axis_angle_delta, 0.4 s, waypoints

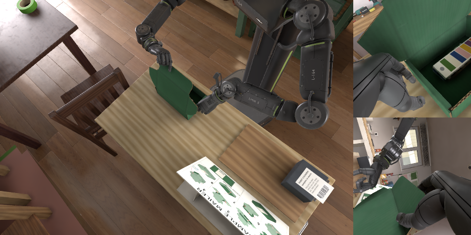R 496 -64 209, 37 78 -50, -45 62 64, 20, tips 17 17 105, 12 63 105, 5 36 62, -8 34 56, -18 33 50. L 435 109 69, 0 -31 -95, -100 1 0, 16, tips 12 -19 104, 13 -59 105, 5 -36 62, -8 -33 55, -18 -33 50. Base. Camera 699 498 1071, -13 -37 -92, -83 55 -11

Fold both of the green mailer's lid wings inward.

right position: 1.0 0.1 0.6; rotation: 0.00 1.00 -0.06 20.4; gripper: 1.8; thumb: -0.7 0.2 -0.1; index: 0.1 -0.2 0.0; middle: 0.0 0.0 0.0; ring: 0.0 0.0 0.0; little: 0.1 0.0 -0.1
left position: 0.0 0.0 0.0; rotation: 0.39 -0.88 0.28 0.3; gripper: 1.5; thumb: 0.0 0.0 0.0; index: 0.0 -0.1 0.0; middle: 0.0 0.0 0.0; ring: 0.0 0.0 0.0; little: 0.0 0.0 0.0
base: 0.0 0.0 0.0
